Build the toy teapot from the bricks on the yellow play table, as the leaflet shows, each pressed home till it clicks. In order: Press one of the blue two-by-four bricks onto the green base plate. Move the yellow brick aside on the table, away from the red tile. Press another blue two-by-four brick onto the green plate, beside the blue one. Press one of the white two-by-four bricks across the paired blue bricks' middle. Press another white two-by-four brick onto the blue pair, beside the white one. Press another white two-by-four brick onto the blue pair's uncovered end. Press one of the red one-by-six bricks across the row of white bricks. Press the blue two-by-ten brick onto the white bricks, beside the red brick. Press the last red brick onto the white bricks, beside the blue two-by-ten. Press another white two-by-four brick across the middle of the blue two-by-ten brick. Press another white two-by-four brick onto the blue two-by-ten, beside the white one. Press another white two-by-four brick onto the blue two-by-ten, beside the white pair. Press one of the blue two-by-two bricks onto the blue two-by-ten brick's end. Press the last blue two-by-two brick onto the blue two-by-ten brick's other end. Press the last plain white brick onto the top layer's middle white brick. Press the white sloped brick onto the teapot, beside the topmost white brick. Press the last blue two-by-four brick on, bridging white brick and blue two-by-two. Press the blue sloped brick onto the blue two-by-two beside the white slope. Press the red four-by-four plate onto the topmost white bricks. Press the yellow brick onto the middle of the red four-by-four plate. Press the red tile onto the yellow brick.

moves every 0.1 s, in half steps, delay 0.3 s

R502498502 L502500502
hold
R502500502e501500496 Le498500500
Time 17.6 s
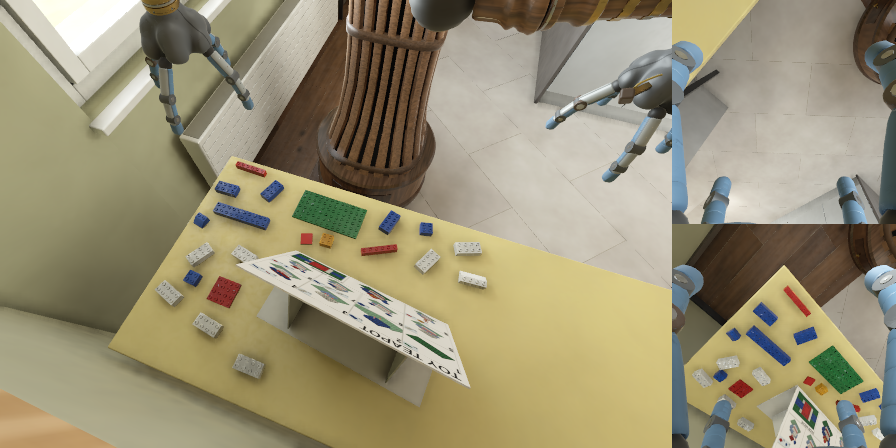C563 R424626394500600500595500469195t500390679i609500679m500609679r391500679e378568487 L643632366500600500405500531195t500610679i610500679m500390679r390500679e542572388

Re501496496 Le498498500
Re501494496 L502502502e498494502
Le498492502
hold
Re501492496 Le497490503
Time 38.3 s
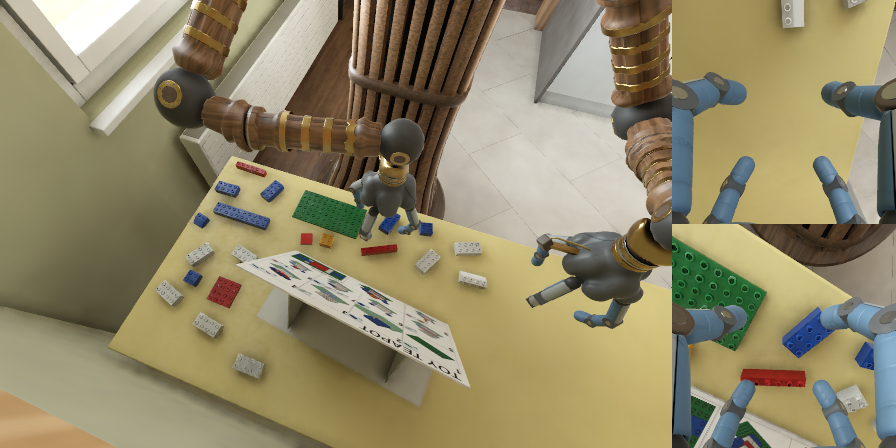C563 R530685346499600501581501441105t500437679i562500679m500562679r438500679e429611370 L614664293501600500458500591106t500563679i563500679m500437679r437500679e664629377

hold
hold
hold
hold
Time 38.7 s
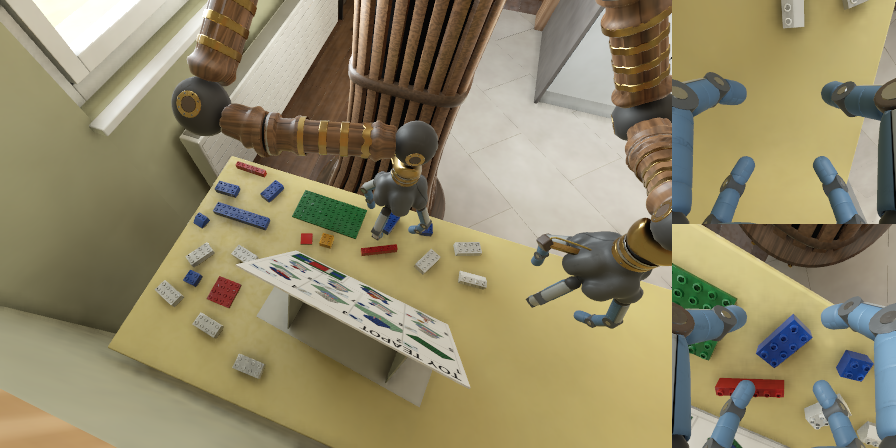C563 R535688348500600500581500441105t500437679i562500679m500562679r438500679e433614370 L614664293501600500458500591106t500563679i563500679m500437679r437500679e664629377

R499496502
hold
hold
hold
R499518502500502500500t500506500i494500500m500494500r506500500
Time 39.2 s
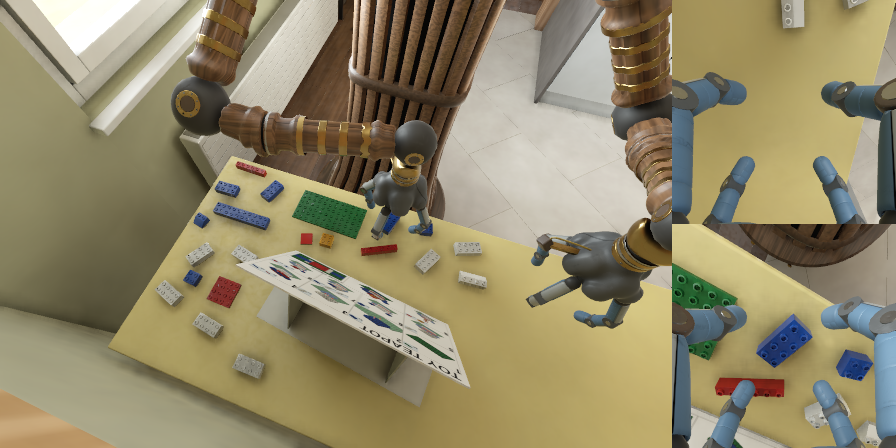C563 R535688348500600500581500441105t500437679i562500679m500562679r438500679e433613370 L614664293501600500458500591106t500563679i563500679m500437679r437500679e664629377

R499536502t500511500i488500500m500488500r512500500
R499532502t500512500i488500500m500487500r512500500
R501518502t500513500i487500500m500487500r513500500
R501508502t500512500i487500500m500487500r513500500
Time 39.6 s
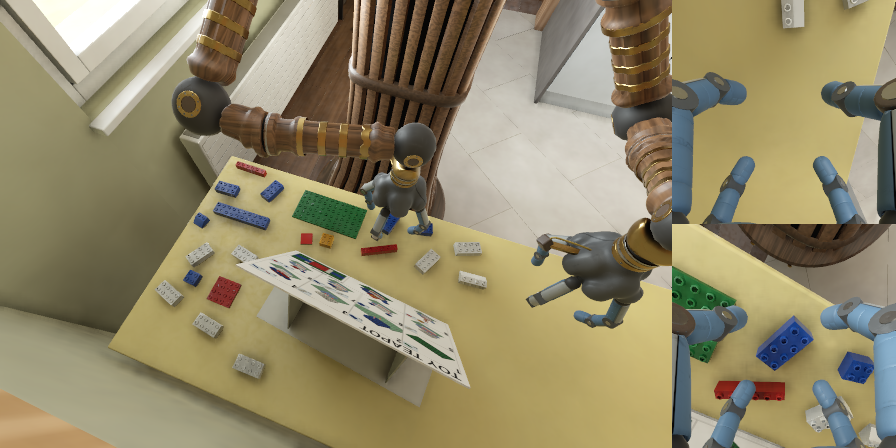C563 R535690348500600500581500441100t500440679i560500679m500560679r440500679e433614370 L614664293501600500458500591106t500563679i563500679m500437679r437500679e664629377

Rt500513500i487500500m500487500r513500500
Rt500513500i487500500m500487500r513500500
Rt500513500i487500500m500487500r513500500
Rt500513499i499500499m500487499r501500499
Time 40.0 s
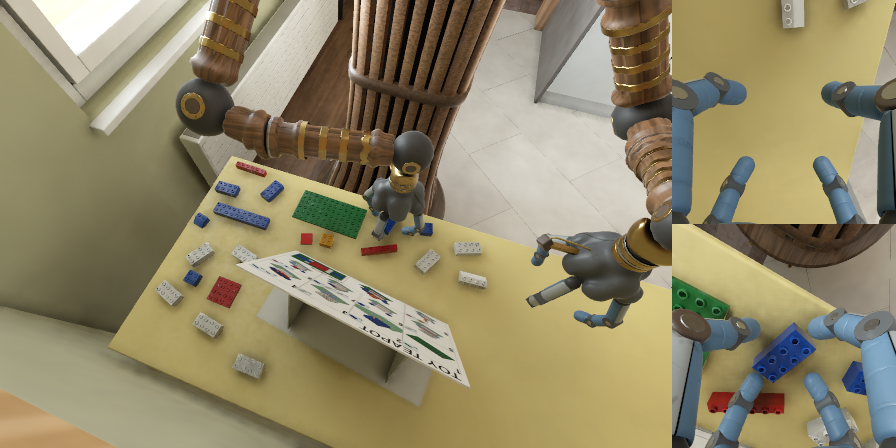C563 R535694348500600500581500441068t500456679i544500679m500544679r456500679e434616371 L614664293501600500458500591106t500563679i563500679m500437679r437500679e664629377

Rt500513499m500486499r500500498
Rt500512500m500487500
Rt500504497i483500494m500492495r517500494
Rt500512490i466499485m500479485r534500485
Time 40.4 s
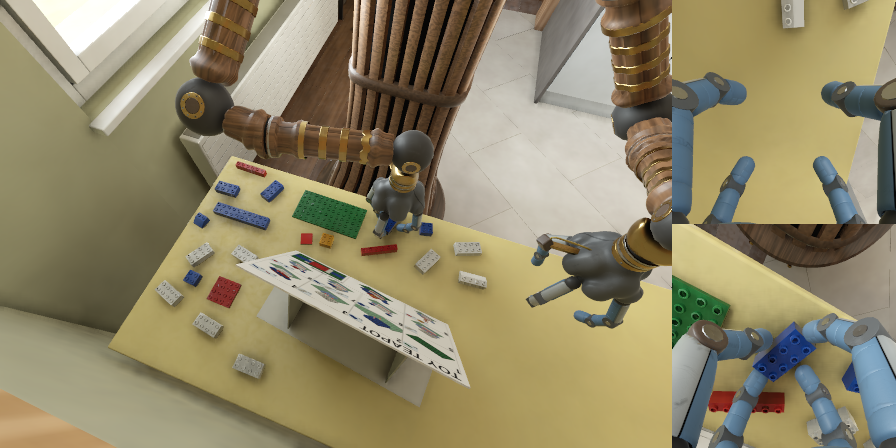C563 R535694348500600500580500441037t500472679i540500681m500529679r460500681e434616371 L614664293501600500458500591106t500563679i563500679m500437679r437500679e664629377

R499498502t500523482i453499474m500465472r547500474
R499486502t500525483i452500472m500465474r548500472
R498474501498502501500t500524484
R497464503498510501500m500467476r547500473
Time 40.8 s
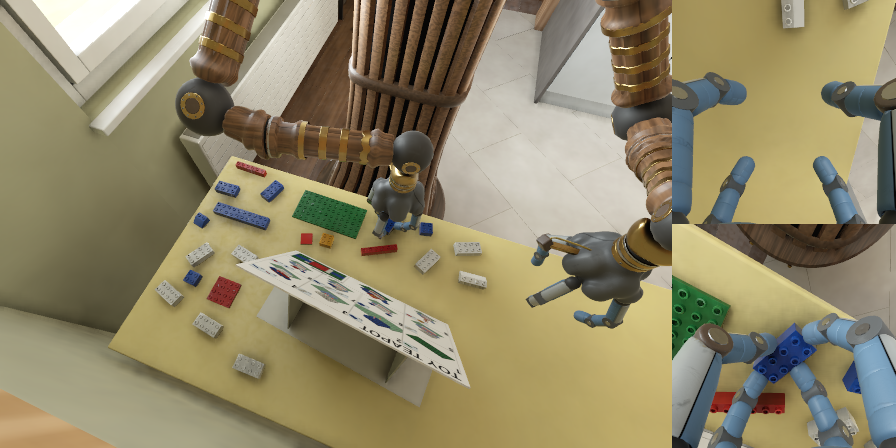C563 R535694348500600500580500441026t500477677i538500679m500522677r462500679e434616371 L614664293501600500458500591106t500563679i563500679m500437679r437500679e664629377

R493458504500518500500t500523485e494496500
R483462507500526500500
R475468509500532500500
R470476512500534500500
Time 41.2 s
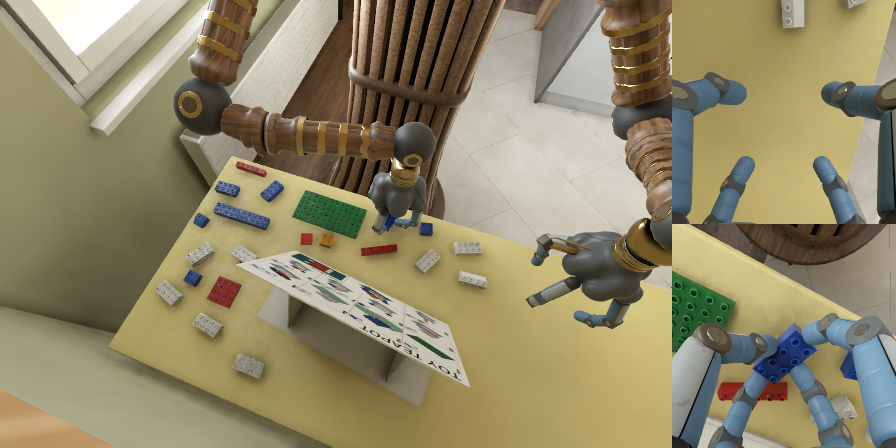C563 R535688348500600499577500436025t500477676i538500679m500522676r462500679e433615371 L614664293501600500458500591106t500563679i563500679m500437679r437500679e664629377

R464484514500534500500
R463492515500534500500
R460498513501534502500
R460504513501534502500
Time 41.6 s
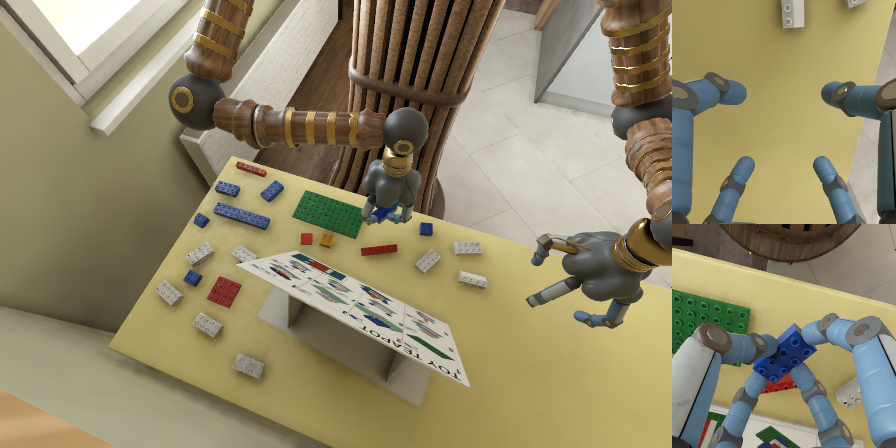C563 R529682350500600499560499420025t500477676i538500679m500522676r462500679e429617376 L614664293500600500458500591106t500563679i563500679m500437679r437500679e664629377

R461506515500534500500e477512544
R461508515500534500500e477510544
R461510515500534500500
R462510513500534500500
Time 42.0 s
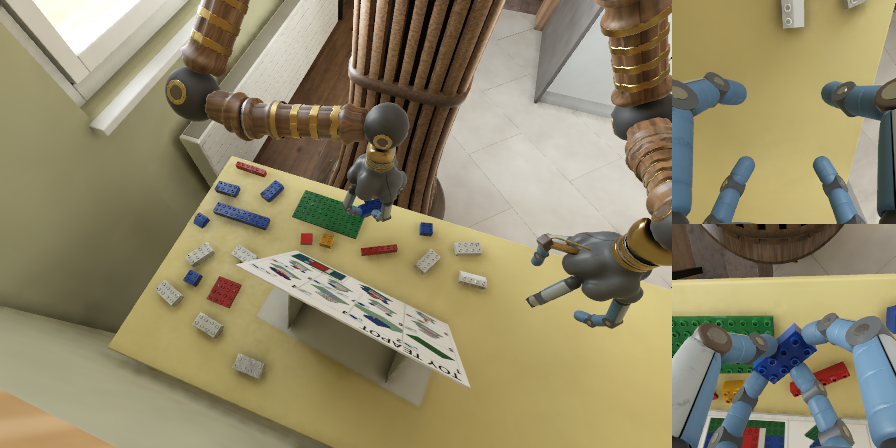C563 R520682353500600499536499407025t500477676i538500679m500522676r462500679e423621386 L614664293500600500458500591106t500563679i563500679m500437679r437500679e664629377

R462510513500534500500
R463512515501536502500
R463512515501534502500i452501472m500467477r547499472
R463512515500534500500
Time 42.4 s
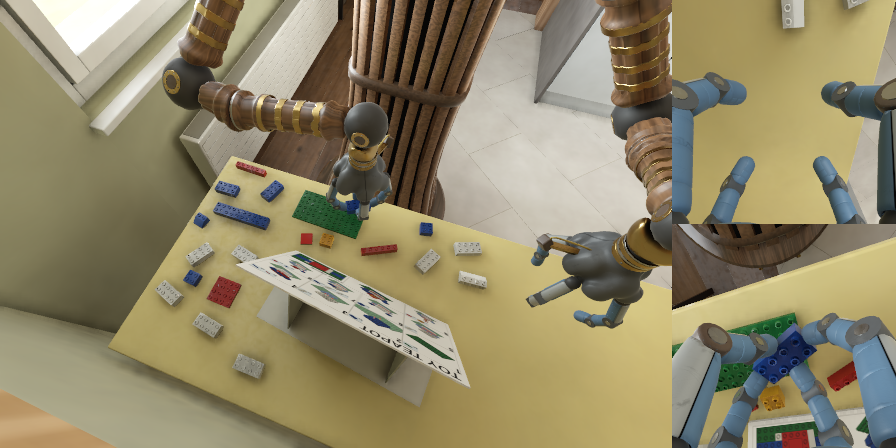C563 R512684355500600499510499400025t500477676i538500679m500522676r462500679e418623398 L614664293500600500458500591106t500563679i563500679m500437679r437500679e664629377

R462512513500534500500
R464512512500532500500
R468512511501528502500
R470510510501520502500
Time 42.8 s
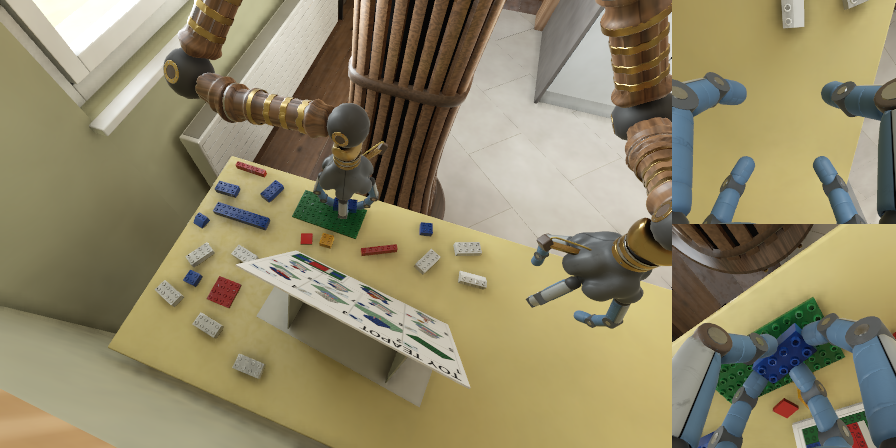C563 R503687358500600499483499402025t500477676i538500679m500522677r462500679e414626409 L614664293500600500458500591106t500563679i563500679m500437679r437500679e664629377

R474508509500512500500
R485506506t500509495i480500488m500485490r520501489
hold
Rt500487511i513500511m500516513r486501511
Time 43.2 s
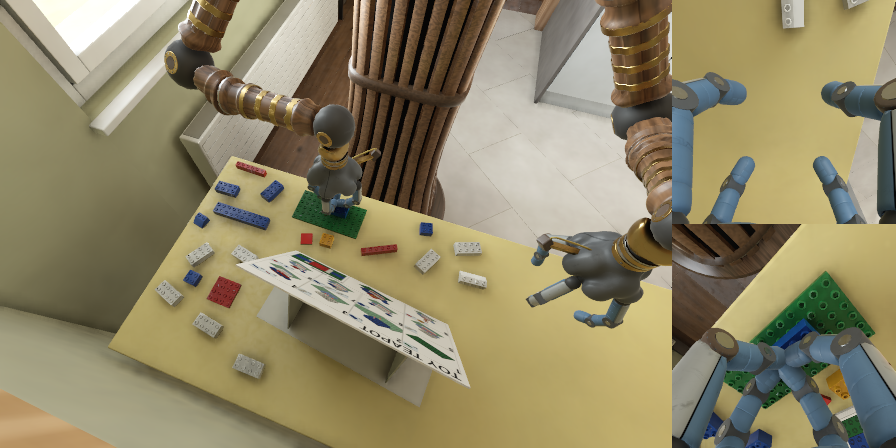C563 R496690360499600500464499407000t500491668i512500668m500505666r487499668e412627419 L614664293500600500458500591106t500563679i563500679m500437679r437500679e664629377

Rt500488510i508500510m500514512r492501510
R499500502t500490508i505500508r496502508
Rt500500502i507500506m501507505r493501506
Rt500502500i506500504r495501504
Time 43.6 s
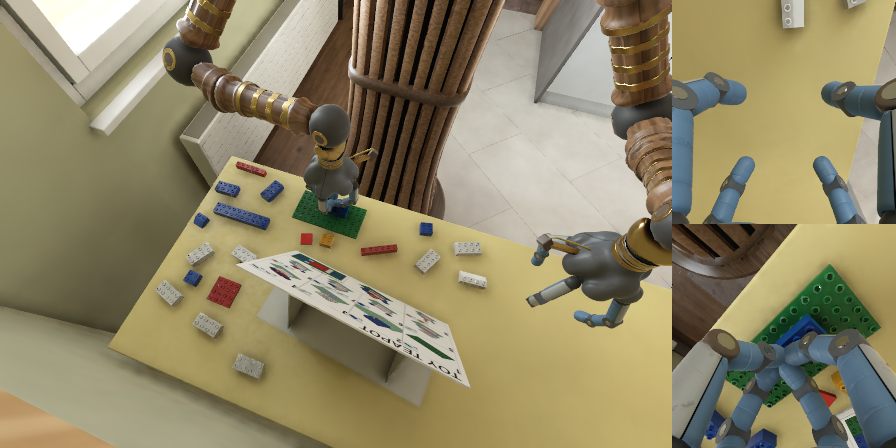C563 R495689361500600499463499407002t500487673i513500672m499509672r486498672e411627421 L614664293501600500458500591106t500563679i563500679m500437679r437500679e664629377

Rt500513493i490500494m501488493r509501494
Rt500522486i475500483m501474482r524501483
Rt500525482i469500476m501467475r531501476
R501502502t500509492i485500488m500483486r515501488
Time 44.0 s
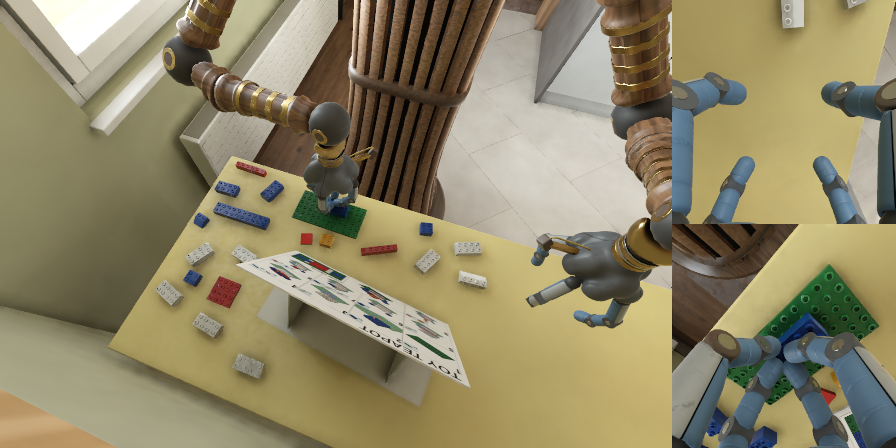C563 R495688361500600500463500407011t500482678i513500675m499512675r487499675e410626421 L614664293501600500458500591106t500563679i563500679m500437679r437500679e664629377

R501496502t500483501i518500502m500517501r483500502
R502492499t500460505i543500507m499536505r457500507
R506488498i541500507m500545506r459500507
R507490496t500470503i535500505m500537505r465500505
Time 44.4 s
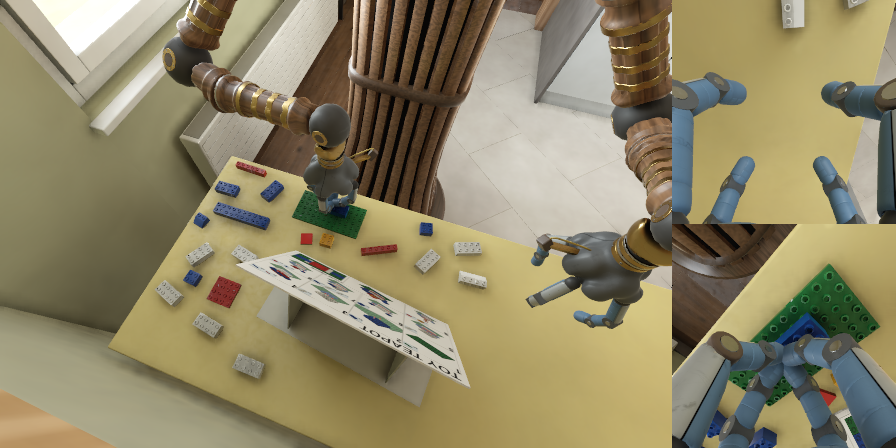C563 R495689361500600500463500407001t500488674i509499672m499509673r490498672e411627421 L614664293501600500458500591106t500563679i563500679m500437679r437500679e664629377

R509492493
R509496493m500508501
R507498496r498501500
R505500496i500501500m501500500
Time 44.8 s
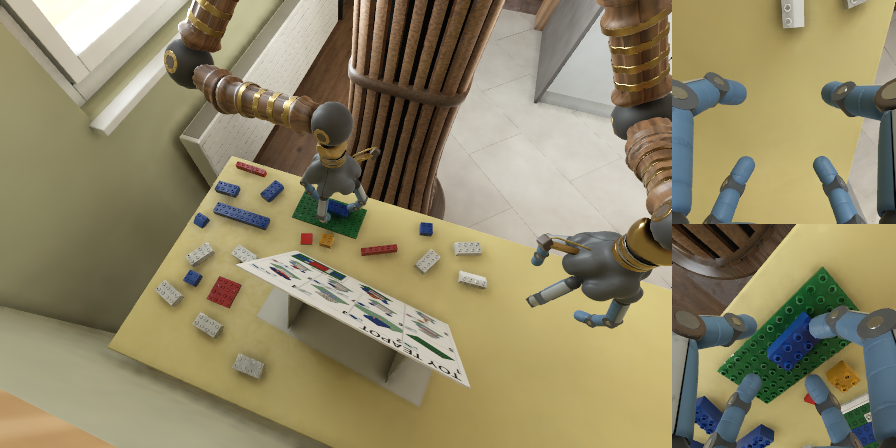C563 R497687359500600500464500407085t500447679i551499679m499552678r448499679e412627419 L614664293501600500458500591106t500563679i563500679m500437679r437500679e664629377

R503500497
hold
hold
R499508504500494500500
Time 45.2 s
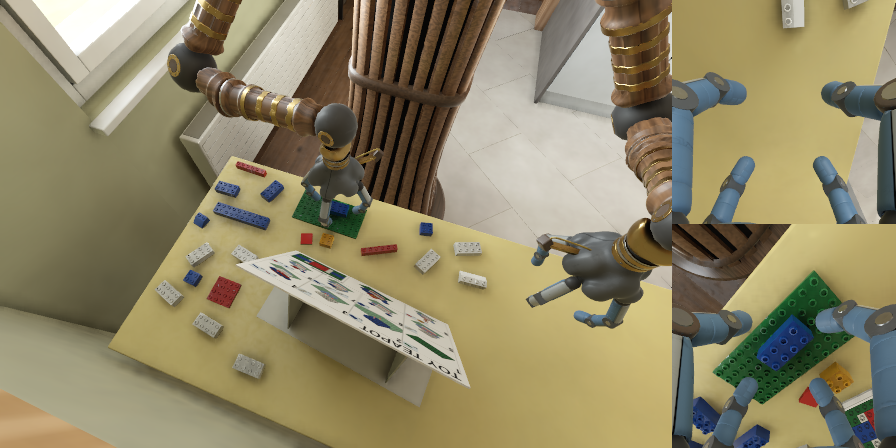C563 R498687358500600500464500407092t500444679i556500679m500556679r444499679e413628417 L614664293501600500458500591106t500563679i563500679m500437679r437500679e664629377

R499518504499488498500
R499522502499490498500
R499518502
R499510502
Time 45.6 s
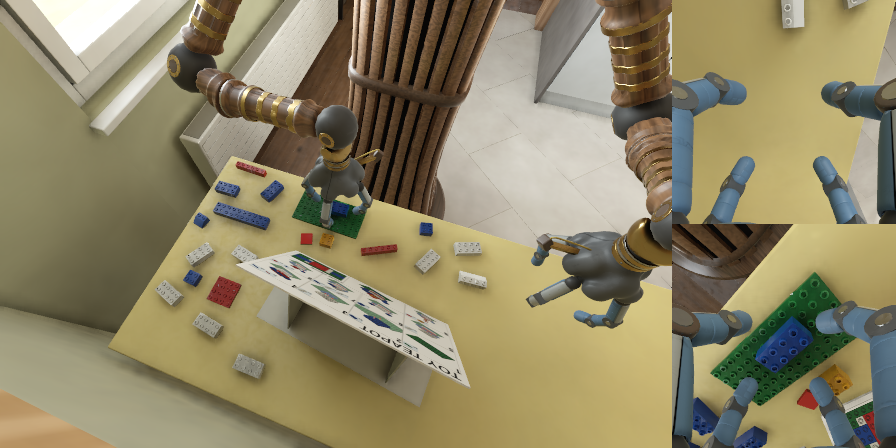C563 R498688358500600500467500406092t500444679i556500679m500556679r444500679e413628417 L614664293501600500458500591106t500563679i563500679m500437679r437500679e664629377

hold
R499500502
hold
Rt500502500i498500500m500498500r502500500
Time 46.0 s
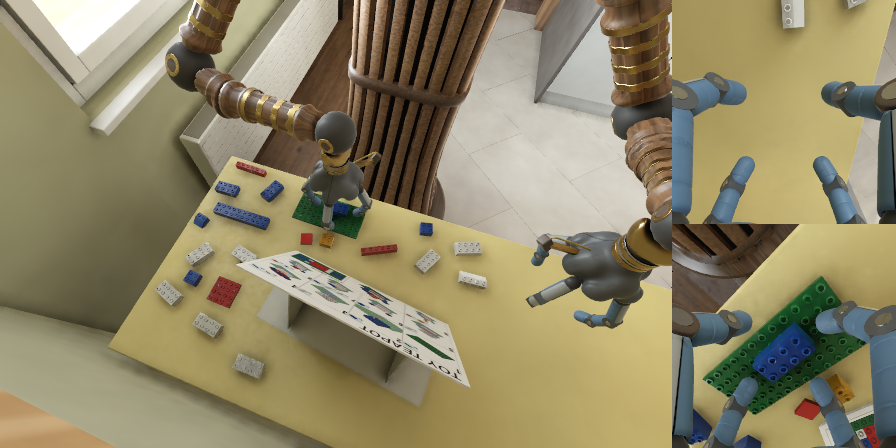C563 R498692358500600500470500405092t500444679i556500679m500556679r444500679e413627417 L614664293501600500458500591106t500563679i563500679m500437679r437500679e664629377

Rt500508500i492500500m500492500r508500500
R501500502t500511500i488500500m500488500r512500500
Rt500511500i488500500m500488500r512500500
Rt500511500i488500500m500488500r512500500
R499500502t500511500i488500500m500488500r512500500
Rt500511500i488500500m500488500r512500500
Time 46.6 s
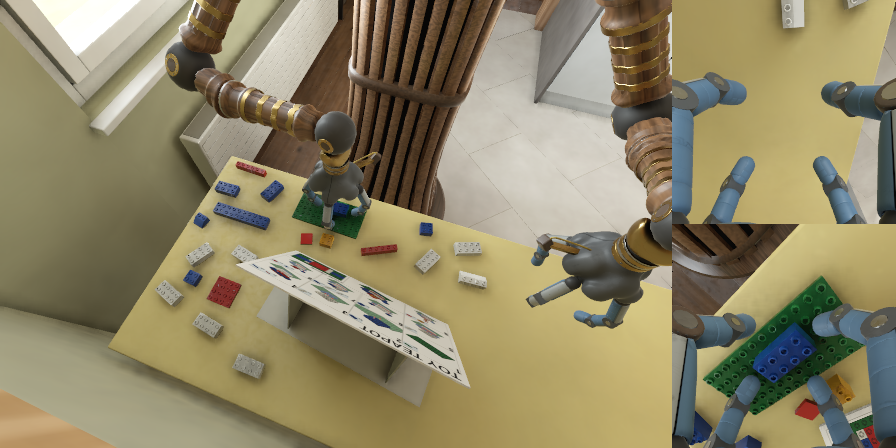C563 R498692358500600500469500405079t500451679i550500679m500550679r450500679e413627417 L614664293501600500458500591106t500563679i563500679m500437679r437500679e664629377

Rt500512500i501500500m500488500r500501500
Rt500512500i501500499m500488500
Rt500512500m500488500
Rt500506500i496500499m500494500r504500499
